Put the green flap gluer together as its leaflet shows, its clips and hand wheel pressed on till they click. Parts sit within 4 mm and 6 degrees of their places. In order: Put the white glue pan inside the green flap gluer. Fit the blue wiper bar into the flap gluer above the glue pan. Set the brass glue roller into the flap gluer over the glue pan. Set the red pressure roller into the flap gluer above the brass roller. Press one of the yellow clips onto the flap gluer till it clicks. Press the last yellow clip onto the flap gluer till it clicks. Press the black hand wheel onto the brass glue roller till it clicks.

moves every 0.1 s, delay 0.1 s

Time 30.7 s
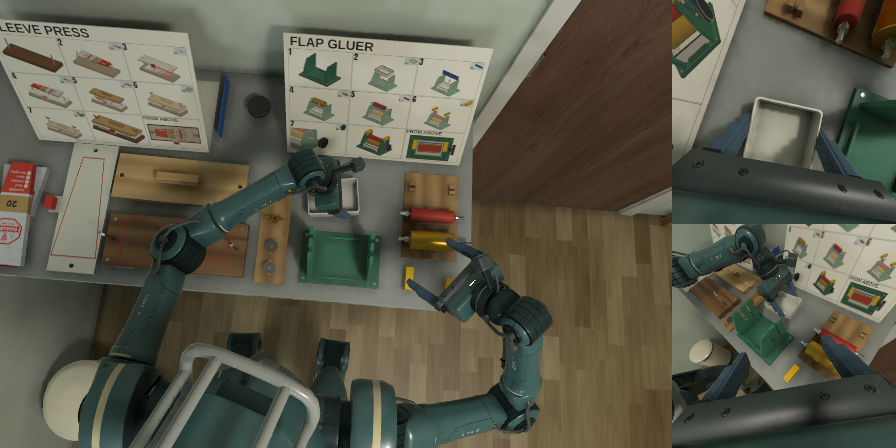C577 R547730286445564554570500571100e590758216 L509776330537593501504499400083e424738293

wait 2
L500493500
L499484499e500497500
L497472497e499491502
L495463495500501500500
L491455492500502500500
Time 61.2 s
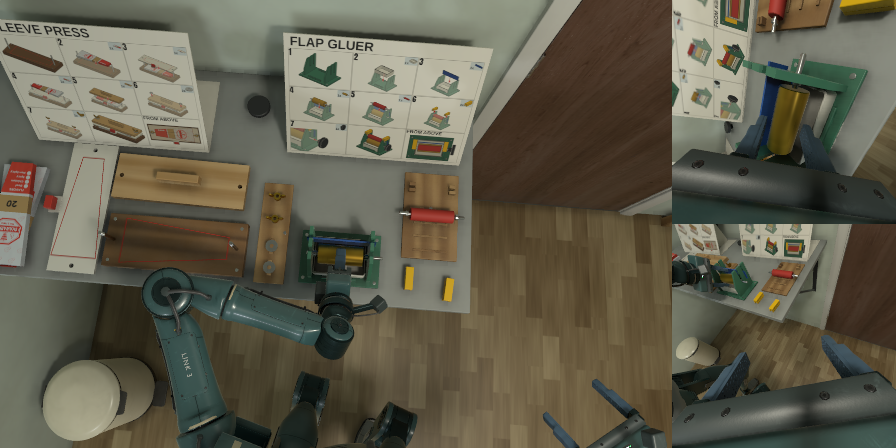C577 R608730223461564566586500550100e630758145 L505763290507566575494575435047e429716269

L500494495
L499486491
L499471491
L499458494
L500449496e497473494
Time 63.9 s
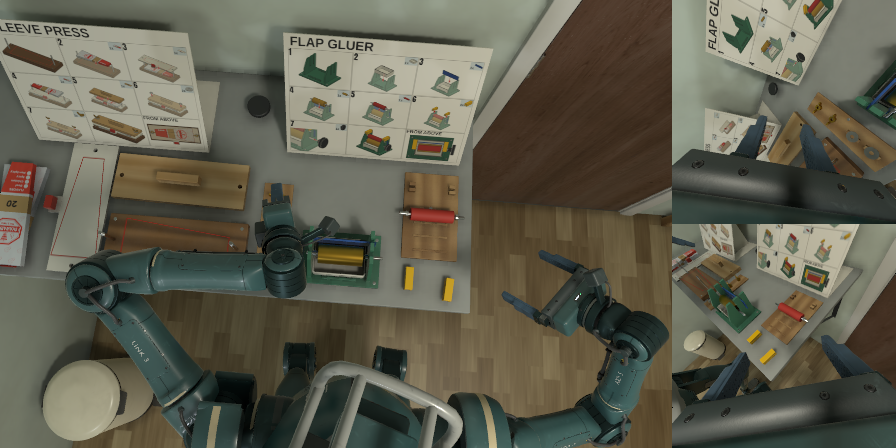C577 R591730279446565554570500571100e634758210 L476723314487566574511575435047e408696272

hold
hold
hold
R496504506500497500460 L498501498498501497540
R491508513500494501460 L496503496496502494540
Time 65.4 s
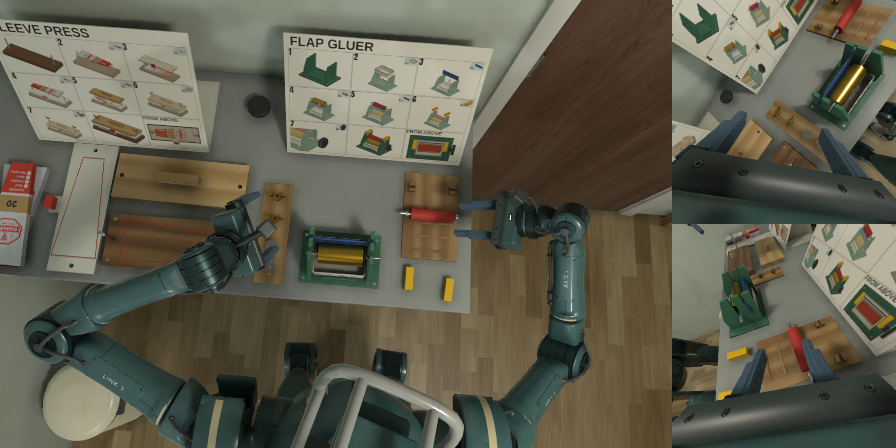C577 R567753314420558516520501598050e620762240 L468728303533580550529542414100e385711252

R484521517501492501500 L492503489490504485500
R491516507 L492503489491504486500
R497509502501500500500 L492503488491504485500
L491503489491504485500
R500501500 L492502490492504487500
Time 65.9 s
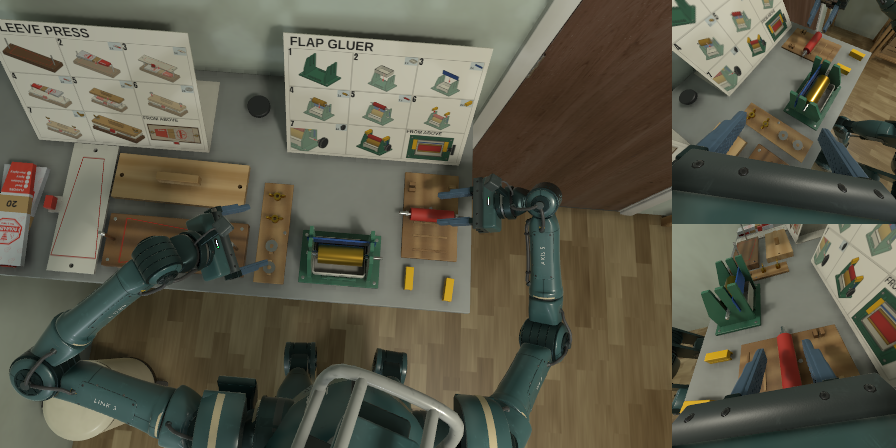C577 R561762321418557508510500600050e612763249 L463729297559574532531517406100e377718237

L493501491493504488500
L495501493494503491500
L496502495496502494500
L498501498498501496500
L499500499
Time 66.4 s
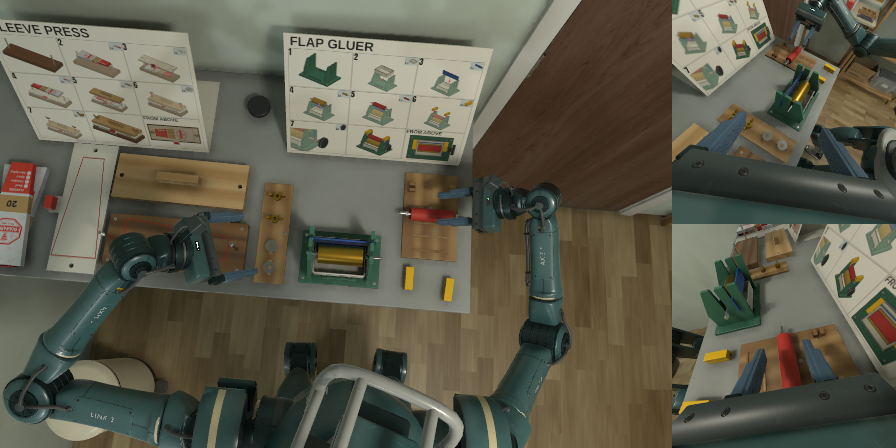C577 R561762321419557508510500599050e612764249 L460730293573565521527501404100e375720227

L499500499499500500500
hold
hold
R500507500
R500515499500499499500
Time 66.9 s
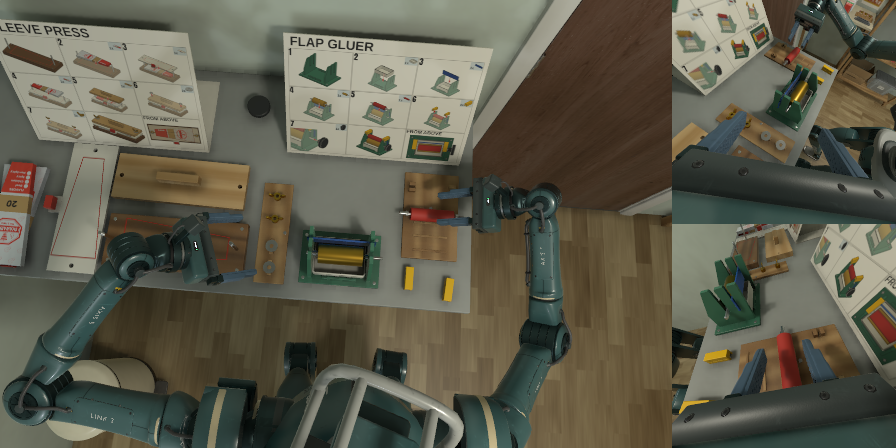C577 R561762321419557508510499599050e612764249 L460730293574565521527500404100e375721227

R498520499
R496521499
R495519500
R496514500
R498508500
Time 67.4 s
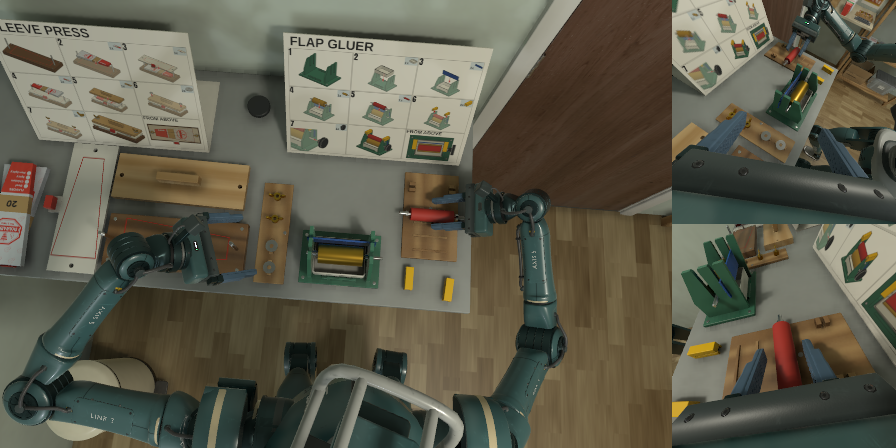C577 R560772320419558508509500600050e611767246 L460730293573565521527500404100e375721227

R499503500
hold
R500500500500500500471
hold
hold
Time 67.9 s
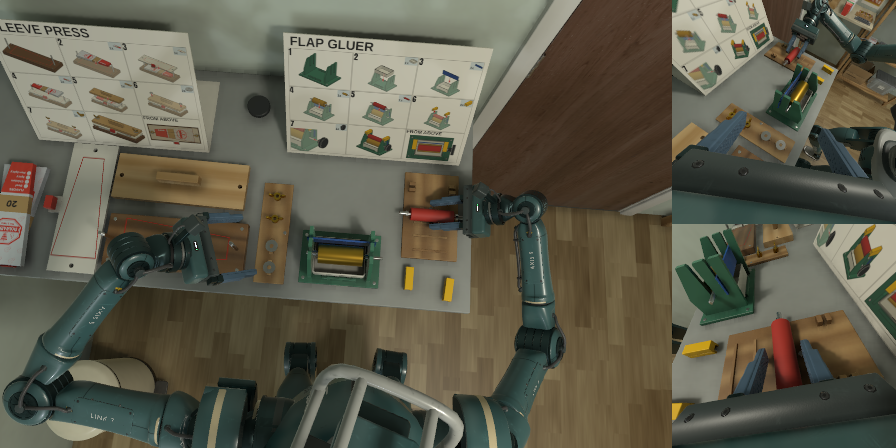C577 R559774320419558508509499600042e611768246 L460730293573565521527500404100e375721227

hold
hold
hold
hold
R500500500500500500490
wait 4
R500492500
R498483500
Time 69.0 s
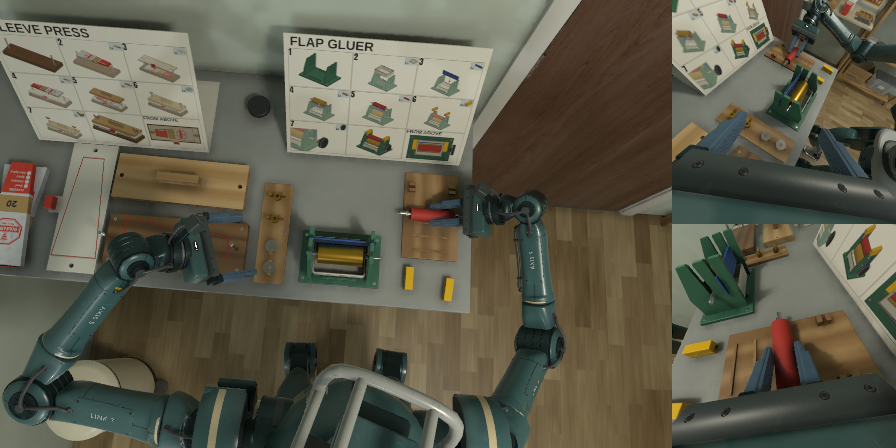C577 R559774320419558508509500600029e611768246 L460730293573565521527500404100e375721227

R489472498501500500500
R477466495502500500500
R465466493504500500500
R456470491504500500500e486501512
R454473490504500500500
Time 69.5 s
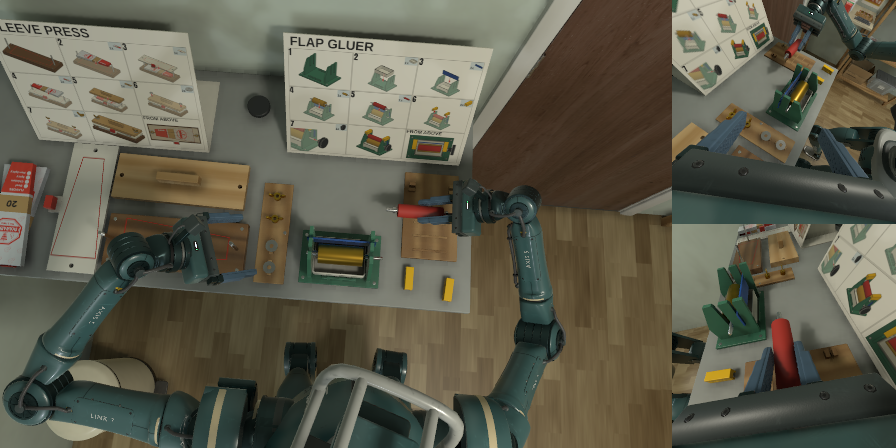C577 R547758318419558510509496599029e610765250 L460730293573565521527500404100e375721227

R454473489505500500500
R456475482506499500500
R457478474505499501500
R459484468505500501500
R460490467505500500500e485507504
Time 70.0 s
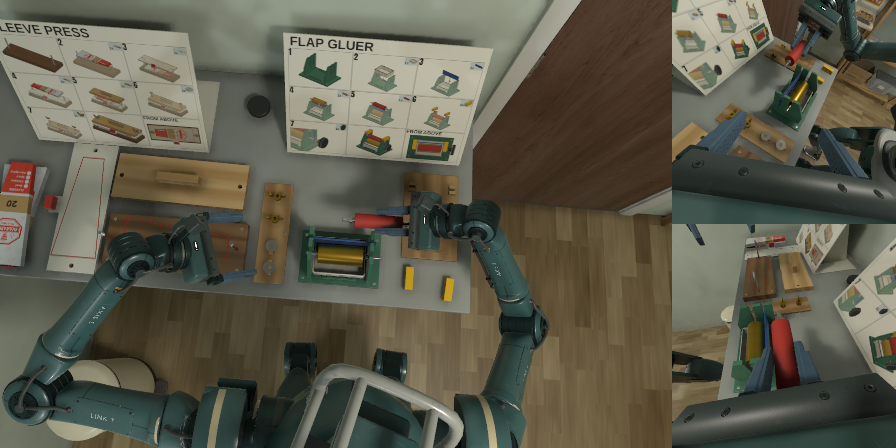C577 R522745308419557515509486599029e602764256 L460730293573565521527500404100e375721227

R462495472505500500500
R465500477504500500500
R478506486
R489510493501499501500
R497508499
